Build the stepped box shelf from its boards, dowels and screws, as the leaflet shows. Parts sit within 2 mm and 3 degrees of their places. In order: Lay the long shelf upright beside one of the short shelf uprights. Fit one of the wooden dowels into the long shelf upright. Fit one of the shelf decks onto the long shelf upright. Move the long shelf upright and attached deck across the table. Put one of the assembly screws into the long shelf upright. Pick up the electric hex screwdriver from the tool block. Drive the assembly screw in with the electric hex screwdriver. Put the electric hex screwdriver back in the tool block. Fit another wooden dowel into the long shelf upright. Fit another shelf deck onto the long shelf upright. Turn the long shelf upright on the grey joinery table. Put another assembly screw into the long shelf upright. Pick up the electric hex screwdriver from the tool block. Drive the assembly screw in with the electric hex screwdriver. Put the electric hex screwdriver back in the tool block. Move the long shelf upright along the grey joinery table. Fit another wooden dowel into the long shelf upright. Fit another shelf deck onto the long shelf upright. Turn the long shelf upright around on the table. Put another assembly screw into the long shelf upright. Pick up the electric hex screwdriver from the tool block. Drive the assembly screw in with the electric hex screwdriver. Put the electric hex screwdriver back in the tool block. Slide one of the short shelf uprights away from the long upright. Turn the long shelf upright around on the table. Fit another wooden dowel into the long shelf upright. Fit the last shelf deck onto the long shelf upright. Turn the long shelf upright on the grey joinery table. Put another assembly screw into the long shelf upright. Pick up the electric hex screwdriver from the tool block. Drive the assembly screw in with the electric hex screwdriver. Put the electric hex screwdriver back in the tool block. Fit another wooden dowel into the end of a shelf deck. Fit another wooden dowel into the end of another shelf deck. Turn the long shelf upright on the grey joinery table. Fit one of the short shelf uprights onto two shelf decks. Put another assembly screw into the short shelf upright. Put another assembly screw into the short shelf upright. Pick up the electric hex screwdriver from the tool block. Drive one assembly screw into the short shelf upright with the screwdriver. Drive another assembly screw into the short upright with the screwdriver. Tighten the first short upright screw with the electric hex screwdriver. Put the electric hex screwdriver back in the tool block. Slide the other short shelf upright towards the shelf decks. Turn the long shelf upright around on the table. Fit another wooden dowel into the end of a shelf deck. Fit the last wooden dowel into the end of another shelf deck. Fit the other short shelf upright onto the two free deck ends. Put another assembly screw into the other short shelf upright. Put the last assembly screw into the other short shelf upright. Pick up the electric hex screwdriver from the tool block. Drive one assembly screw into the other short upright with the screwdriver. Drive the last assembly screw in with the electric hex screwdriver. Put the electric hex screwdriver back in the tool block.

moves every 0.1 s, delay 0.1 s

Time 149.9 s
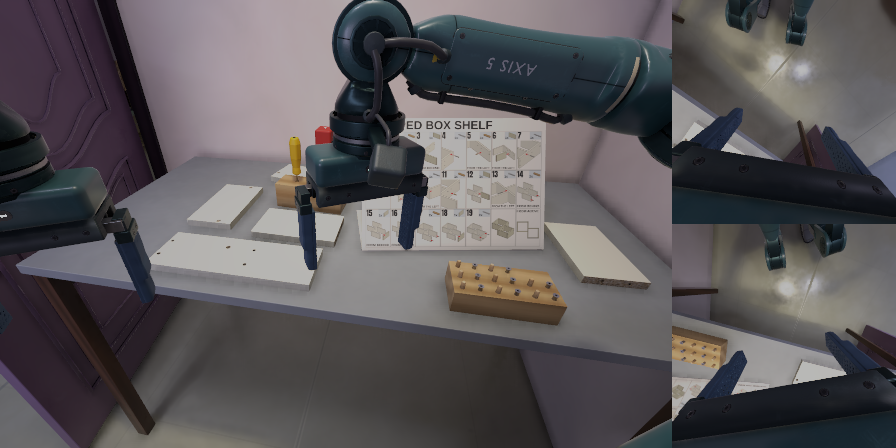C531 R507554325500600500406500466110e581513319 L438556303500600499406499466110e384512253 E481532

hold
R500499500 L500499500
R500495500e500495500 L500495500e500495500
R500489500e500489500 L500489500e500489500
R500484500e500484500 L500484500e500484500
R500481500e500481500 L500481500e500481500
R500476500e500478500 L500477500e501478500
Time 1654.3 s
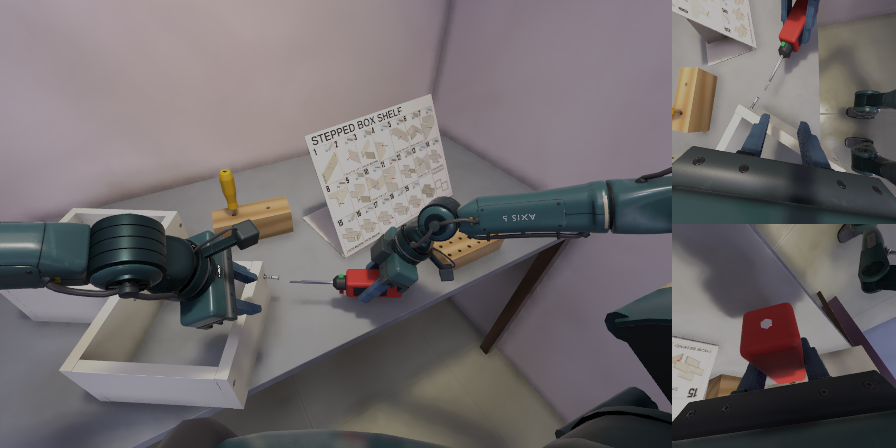C541 R512626346447585500496497400042e602548315 L468601324528586542530534411040e392524267 E478542

L500500510508466497500
L499501510508466497500e520514519
L499502508507467497500e526509521
L498502507507467498500e529514521
L498503506507468498500e528518519
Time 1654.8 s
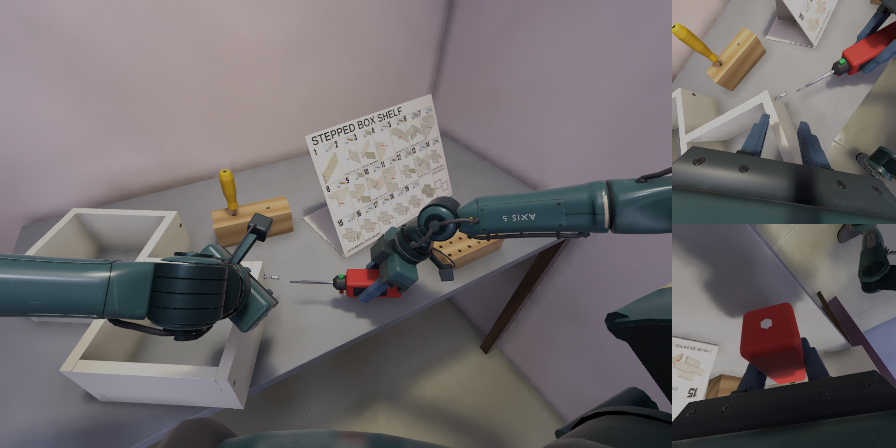C541 R512626346447585500496497400042e602548315 L467602328502578562573541445040e400533276 E478542

L499503504506473498500e526513516
L499501503505480499500e521509511
L499500502503489499500
hold
hold
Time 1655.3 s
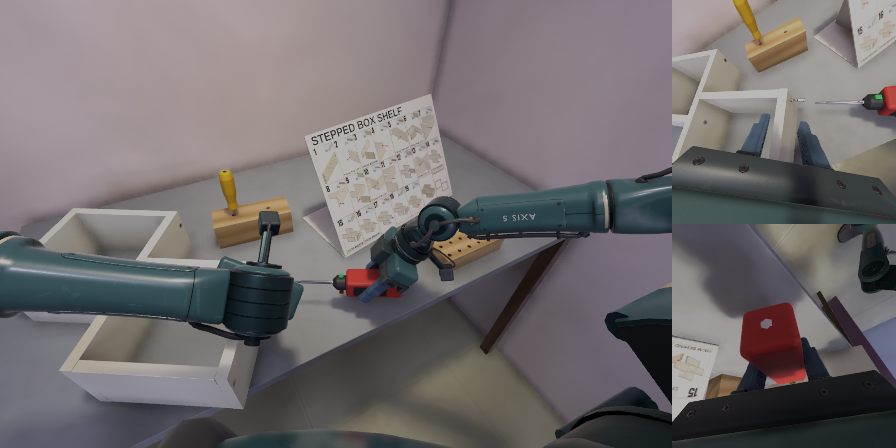C541 R512626346447585500496497400042e602548315 L467603331473571565590542491040e411539283 E478542

hold
hold
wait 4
R496498503 L498497504492498496500
R493497506 L495495509484495492500
R494497505 L494498513478493488500
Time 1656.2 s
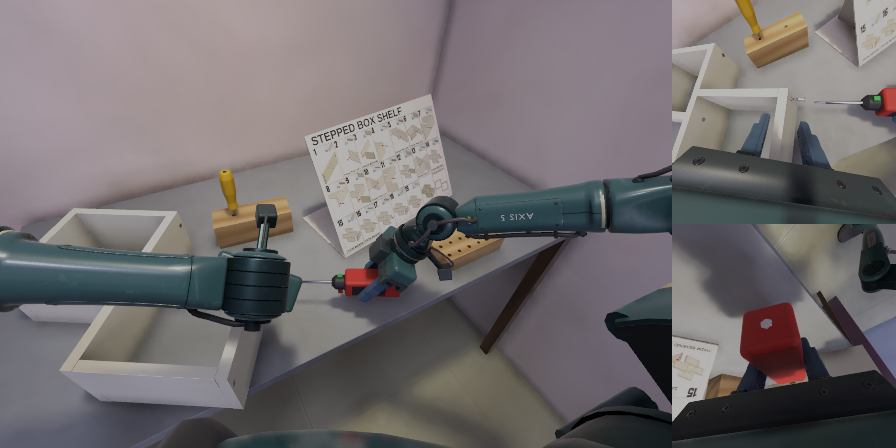C541 R511626347447585500496497400042e602548315 L466602332475577558592538490040e411539282 E478542

L497503514474493485500
L497505515472492484500
L494503516473492485500
L492499514478494487500
L491495511484496491500
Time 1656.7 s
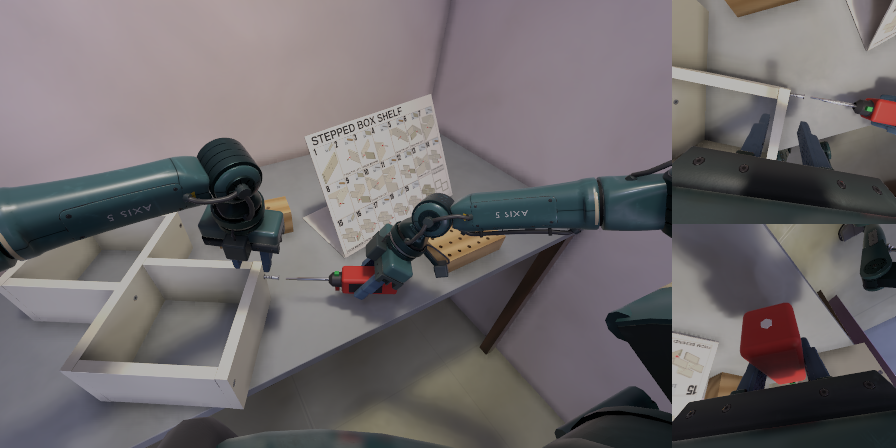C541 R510626348447585500496497400042e601548316 L463603340494599513600507493040e411542282 E478542

L494496506491498495500
hold
hold
hold
hold
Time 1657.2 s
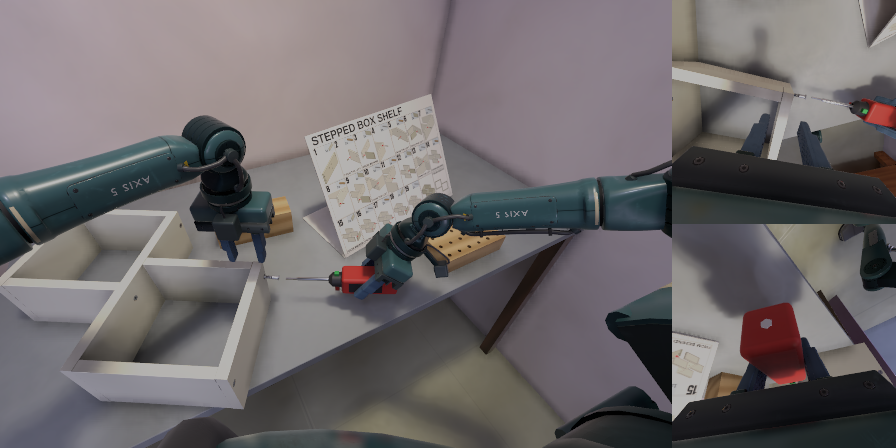C541 R510626348447585500496497400042e601548316 L461602343500600501600500496040e414543284 E478542

hold
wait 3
L500513500
L501527500500500501500
L501535499
L500536499
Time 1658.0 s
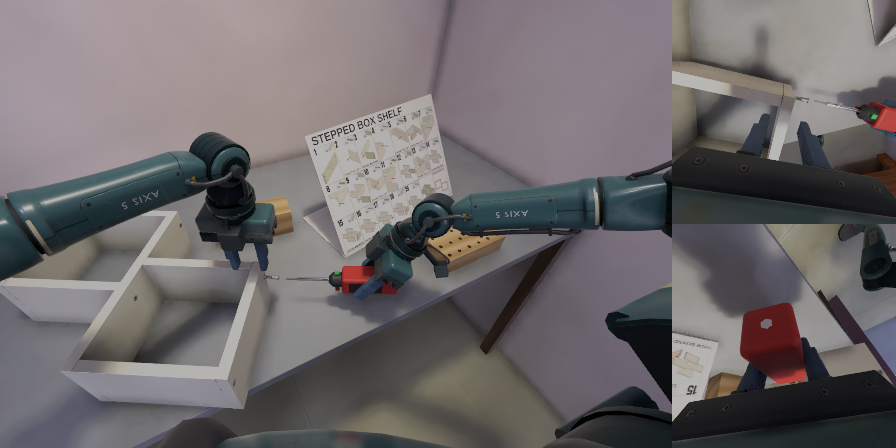C541 R510626348447585500496497400042e601548316 L461607343499600501600501496040e415545284 E478542

L500533500
L500526500
L500514500
hold
hold
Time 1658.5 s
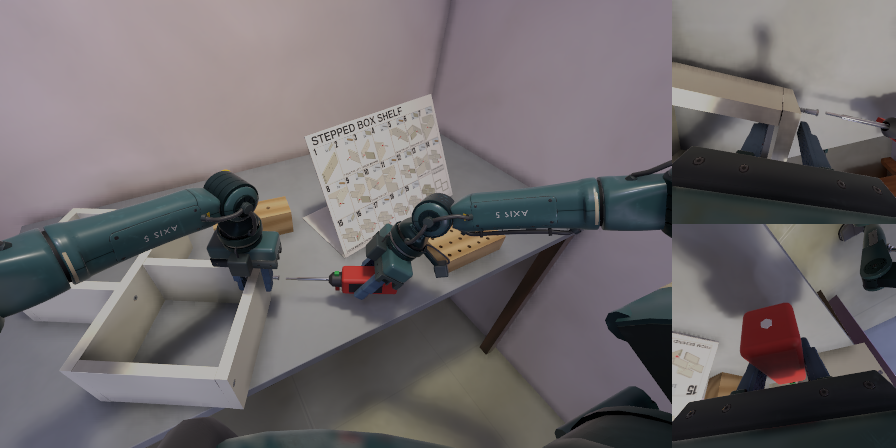C541 R510626348447585500496497400042e601548316 L461622343499600501600501495040e417553283 E478542

hold
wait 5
R498498500 L500500500500500500460
R497496499
hold
hold
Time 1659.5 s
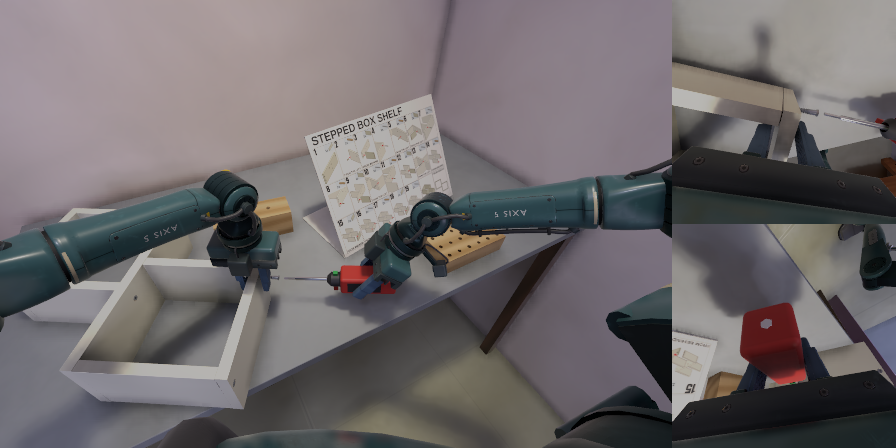C541 R509625348447585500496497400042e600548316 L461622343499600501600501495026e417553283 E478542

R500499500
hold
hold
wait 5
R497499500
R494499500
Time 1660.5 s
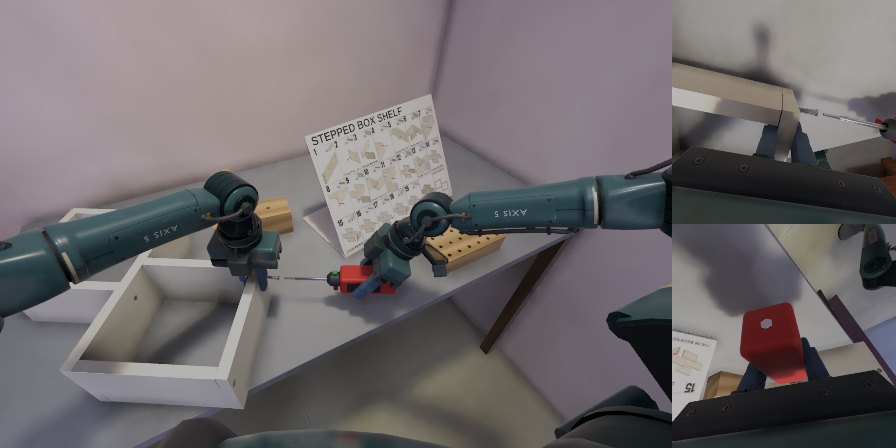C541 R509625348447585500496497400042e600548316 L461622343499600501600501495018e417553283 E478542

R494498501
R496498500
R497499500
R497499500
R498499500
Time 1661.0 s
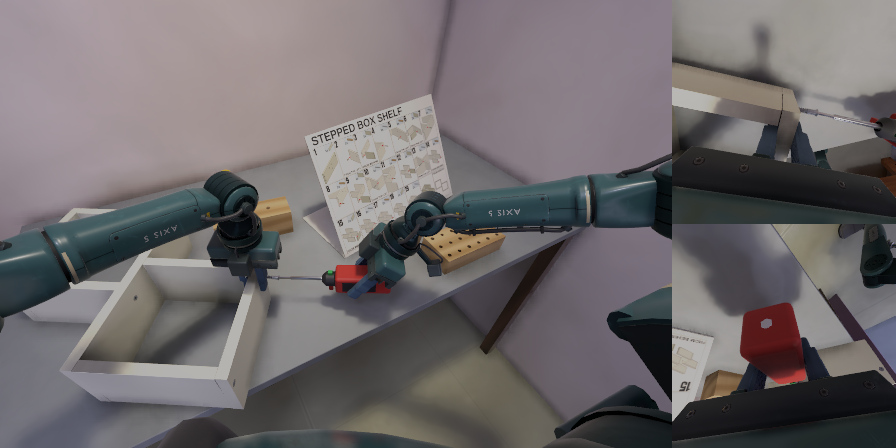C541 R507625348447585500496497400042e599548318 L461622343499600501600501495018e417553283 E478542

R498499500
R497499500
R496499500
R496499500 L500500500
R496499500 L501500500
